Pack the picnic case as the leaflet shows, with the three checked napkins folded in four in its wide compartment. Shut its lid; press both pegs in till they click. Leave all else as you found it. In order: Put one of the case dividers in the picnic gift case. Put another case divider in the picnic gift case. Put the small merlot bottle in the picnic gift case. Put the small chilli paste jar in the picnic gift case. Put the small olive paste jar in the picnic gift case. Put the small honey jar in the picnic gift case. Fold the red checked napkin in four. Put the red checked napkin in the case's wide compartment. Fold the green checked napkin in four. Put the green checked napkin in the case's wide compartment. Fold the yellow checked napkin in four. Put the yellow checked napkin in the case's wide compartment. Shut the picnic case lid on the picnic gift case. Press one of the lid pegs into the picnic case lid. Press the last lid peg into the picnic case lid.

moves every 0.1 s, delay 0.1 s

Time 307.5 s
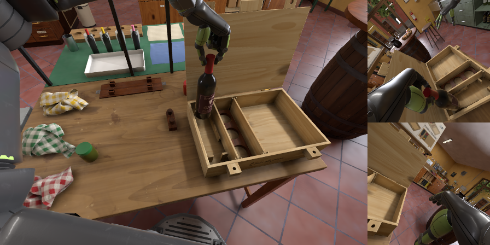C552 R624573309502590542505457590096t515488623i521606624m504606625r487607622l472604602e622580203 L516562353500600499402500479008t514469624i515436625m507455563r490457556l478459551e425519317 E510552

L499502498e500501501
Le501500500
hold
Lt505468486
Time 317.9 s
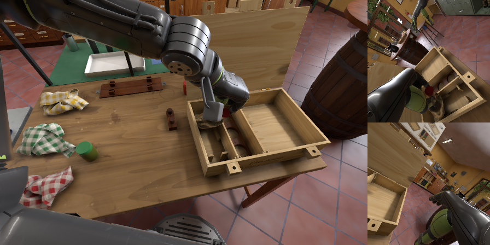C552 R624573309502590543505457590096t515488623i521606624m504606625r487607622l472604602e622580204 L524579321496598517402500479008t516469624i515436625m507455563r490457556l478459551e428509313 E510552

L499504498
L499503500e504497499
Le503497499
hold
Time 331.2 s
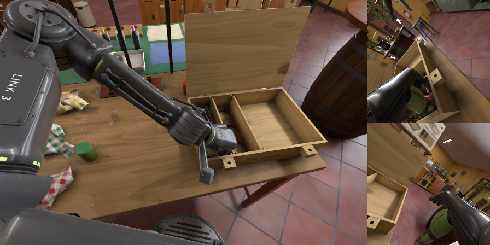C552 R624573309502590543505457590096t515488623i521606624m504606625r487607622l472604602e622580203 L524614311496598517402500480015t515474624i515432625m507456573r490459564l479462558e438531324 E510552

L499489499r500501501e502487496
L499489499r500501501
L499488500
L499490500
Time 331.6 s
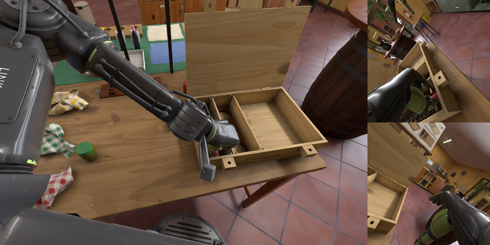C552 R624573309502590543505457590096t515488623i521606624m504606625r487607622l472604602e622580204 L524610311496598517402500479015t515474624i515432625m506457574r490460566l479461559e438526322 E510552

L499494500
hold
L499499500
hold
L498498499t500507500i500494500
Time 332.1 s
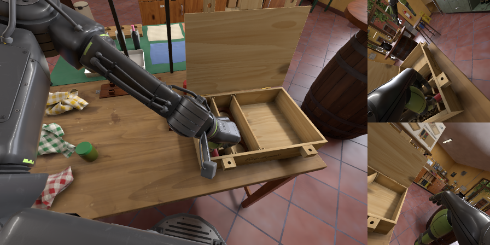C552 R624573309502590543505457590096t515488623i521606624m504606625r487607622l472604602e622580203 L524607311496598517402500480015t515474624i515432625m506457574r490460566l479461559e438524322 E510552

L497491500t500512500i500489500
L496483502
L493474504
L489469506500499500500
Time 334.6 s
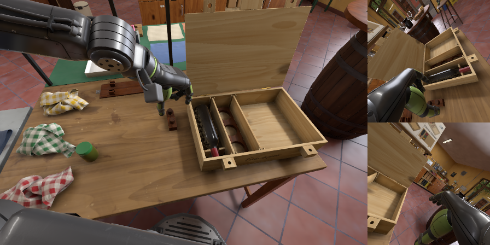C552 R624573309502590543505457590096t515488623i521606624m504606625r487607622l472604602e623580203 L492581329495600507415499447051t515497626i518408627m505454598r490460566l479461559e400512300 E510552

Lm502463509
Lt500503499m501482500
hold
L497499501t500490501i500508501m500505499
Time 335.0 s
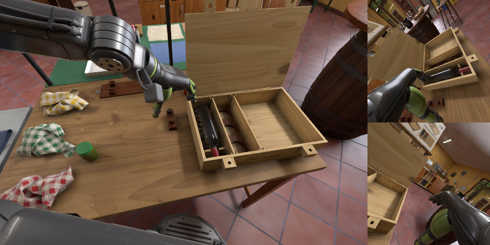C552 R624573309502590543505457590096t515488623i521606624m504606625r487607622l472604602e623580203 L492581329495600507415499447096t515511623i524394624m506398626r490460566l479461559e400512300 E510552

L490499505500500499500t500485501i500516501m500511499
L481500509500500498500t500492501m500512500
L471501515500501497500t500494500i500505500m500506500
L465502520499501497500t500497500m500501500
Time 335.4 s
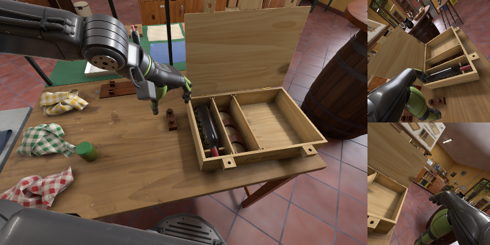C552 R624573309502590543505457590096t515488623i521606624m504606625r487607622l472604602e622580203 L488581331496600507415501447078t515500624i524409625m506405625r490460566l479461559e396515298 E510552

L462503527499501496500t500491500i500502500m500502500r500500499l500500499e473525484
L462505533499502495500t500499500i500501500m500501500r499500500l501500500e478524486
L467506538499502494500i500501500m500503500
L474507542499502494500r500500501l500500501
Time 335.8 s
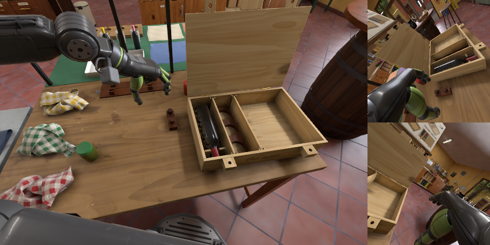C552 R624573309502590543505457590096t515488623i521606624m504606625r487607622l472604602e623580204 L473582342503600506414506449070t515494624i524410625m506408625r490460566l479461559e385526292 E510552

L485508547500502496500
L496510549502503497500
L506511549502503498500e523508529
L511512547502503498500e528508531
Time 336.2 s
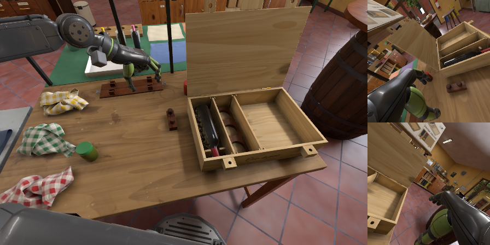C552 R624573309502590543505457590096t515488623i521606624m504606625r487607622l472604602e623580203 L466586362510599505413512452072t515497624i524410625m506410625r490460566l478461560e387533297 E510552

L517513545502503498500e531510530
L522514542502502498500e534513529
L528516536502502498500e537517529
L534518530e539516525
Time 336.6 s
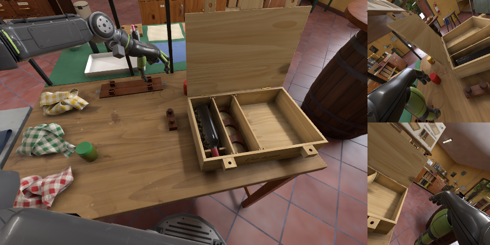C552 R624573309502590543505457590096t515488623i521606624m504606625r487607622l472604602e623580203 L473592382514599506412515455072t515497624i524410625m506410625r490460566l478461560e400537311 E510552

L539519524e542515523
L541517519501500499500e542513519
L538515514
L533513510
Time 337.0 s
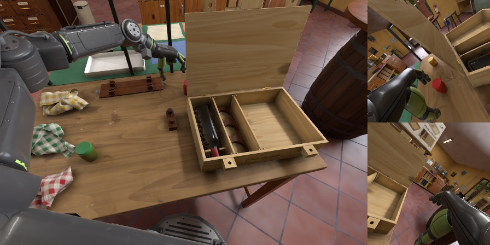C552 R624573309502590542505457590096t515488623i521606624m504606625r487607622l472604602e623580203 L489600394515599507411517457072t515497624i524410625m506410625r490460566l478461560e418544321 E510552

L525509507
L517505504
L508502501
hold
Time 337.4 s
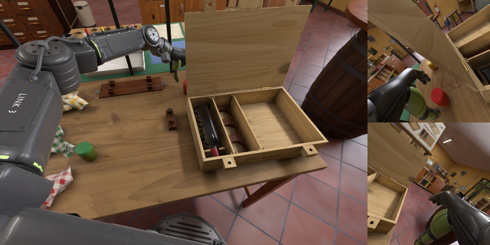C552 R624573309502590543505457590096t515488623i521606624m504606625r487607622l472604602e622580203 L501605398515599507411517457072t515497624i524410625m506410625r490460566l478461560e430548325 E510552

hold
hold
L499501500t500496500i500504500m500504500
L500503500t500491500r500500499l500500499
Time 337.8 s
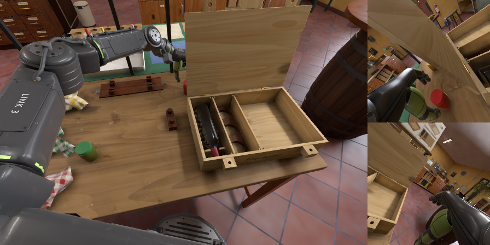C552 R624572309502590543505457590096t515488623i521606624m504606625r487607622l472604602e623580203 L502605398515599507411517457072t515497624i524410625m506410625r490460566l478461560e430548325 E510552

L501507500t500496500l501500500
L501510500t500489500i500506500m500505500r500500498l501500499
L500511499t500502500i500501500m501500500r500500501l501500500
L499510499i500499500m500499500r500500501
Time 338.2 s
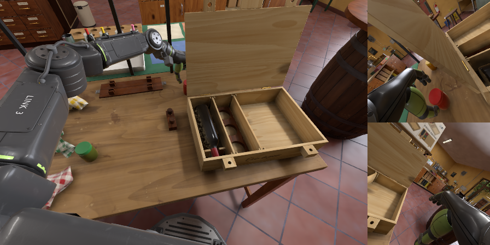C552 R624573309502590543505457590096t515488623i521606624m504606625r487607622l472604602e623580203 L502608398515599507411517457060t515490624i524415625m506414625r490460565l479461559e431551325 E510552

L499510500r500500501l500500501
L499510500
L499508499
L499504499
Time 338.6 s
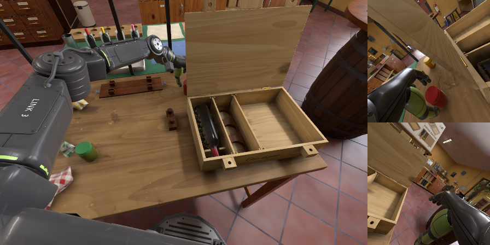C552 R624573309502590543505457590096t515488623i521606624m504606625r487607622l472604602e623580203 L503613398516599507411517457064t515492624i524414625m506414625r490460566l479461560e432554325 E510552

hold
hold
L498499499t500494500i500505500m500505500
hold
Li500505500m500505500
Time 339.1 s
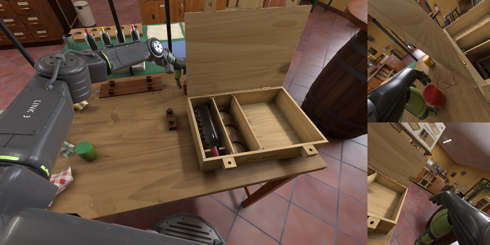C552 R624573309502590543505457590096t515488623i521606624m504606625r487607622l472604602e623580203 L503615398515599508411517457062t515492624i524415625m506414625r490460566l479461560e432555325 E510552

Lt500496500i500505500m500505500
Lt500496500i500505500m500505500
Lt500496500i500505500m500505500
Lt500496500i500505500m500499500
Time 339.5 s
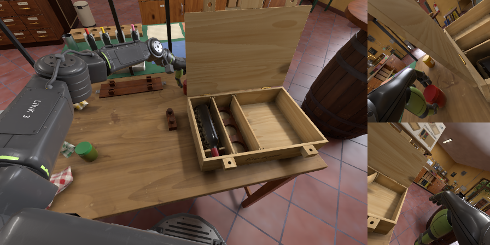C552 R624573309502590543505457590096t515488623i521606624m504606625r487607622l472604602e623580203 L502615398516599508411517457049t515485624i524422625m506421625r490460566l479461560e432555325 E510552

Lt500496500i500505500
Lt500496500i500501500
Li500502500m500504500r500500499l500500499
Lt501488498i499507499m500509499r500500497l500500497
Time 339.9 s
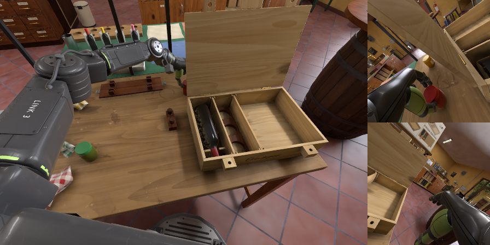C552 R624573309502590543505457590096t515488623i521606624m504606625r487607622l472604602e623580203 L502615398516599508411517457045t515482625i524425626m506420625r490460566l479461560e432555325 E510552

Lt502480495i499512497m500512497
Lt502478494i499512497r500500497l501500497
Lt502477494i499514497m500512497r500500497l501499498
Li498513498r500500497l501499498
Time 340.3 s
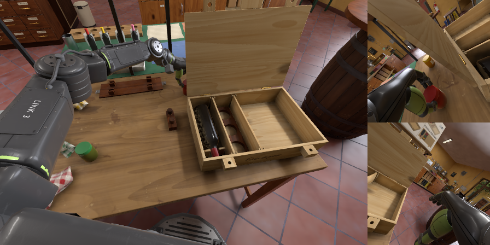C552 R624573309502590543505457590096t515488623i521606624m504606625r487607622l472604602e623580203 L502615398515599507411517457040t515480624i524426625m506424625r490460563l479461557e432555325 E510552

Lr500500497l500500498
Lr500500497l500500498
Lt501481496i499511498m500509498l500500498
Lt501484497i499509498m500507498r500499497l500499498
Ll500499498
hold
